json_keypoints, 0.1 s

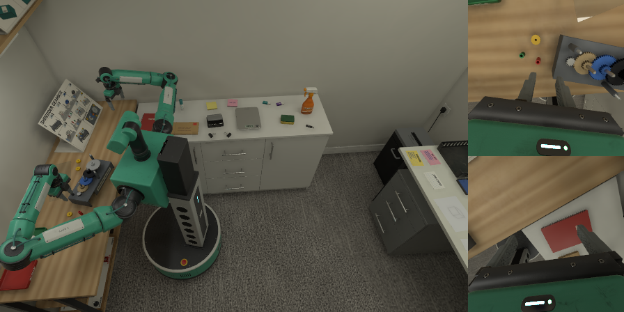R 457 -462 214, 0 0 -100, -8 -100 0, 110. L 429 197 166, 1 1 -100, 1 -100 -1, 36. Base. Camera -552 720 1406, 13 -60 -79, -98 -20 0
{"right": {"points": [456.9, -462.4, 334.3, 462.4, -397.5, 214.4, 452.5, -527.1, 214.3]}, "left": {"points": [427.7, 195.8, 285.7, 428.7, 168.7, 165.5, 428.4, 224.4, 165.9]}, "base": [0.0, 0.0, 0.000]}

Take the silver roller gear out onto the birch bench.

{"right": {"points": [456.6, -462.7, 334.3, 462.2, -397.7, 214.5, 452.3, -527.3, 214.2]}, "left": {"points": [432.3, 143.1, 289.0, 433.4, 115.6, 169.0, 433.0, 171.3, 169.1]}, "base": [0.0, -0.1, 0.000]}
